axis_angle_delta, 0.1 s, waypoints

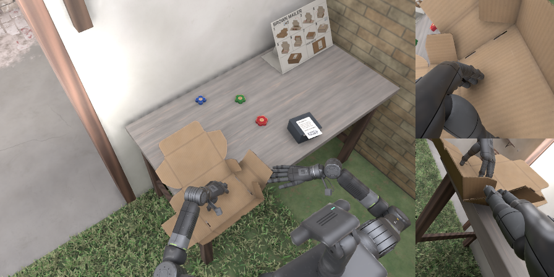R 429 -220 812, 21 31 -93, 50 78 37, 28, tips 56 104 74, 28 143 97, 3 150 106, -18 145 97, -40 123 85. L 526 75 795, 2 -2 -100, -31 95 -2, 96, tips 15 9 122, 21 -106 124, 4 -107 125, -13 -107 122, -28 -104 102. Base. Camera -30 385 2153, 52 -26 -81, -48 -87 -3

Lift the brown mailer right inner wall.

right position: 0.4 1.3 1.6; rotation: -0.24 0.20 0.95 5.1; gripper: 2.9; thumb: 0.1 0.0 0.0; index: -0.1 0.0 0.0; middle: 0.1 0.2 -0.3; ring: -0.1 0.0 -0.1; little: 0.0 0.1 -0.1
left position: -0.2 0.2 -0.9; rotation: 0.78 0.63 0.05 1.5; thumb: 0.1 -0.1 0.1; index: 0.0 0.0 0.0; middle: 0.0 0.4 0.1; ring: 0.0 -0.1 0.0; little: -0.1 -0.1 0.0
base: 0.0 0.0 0.0
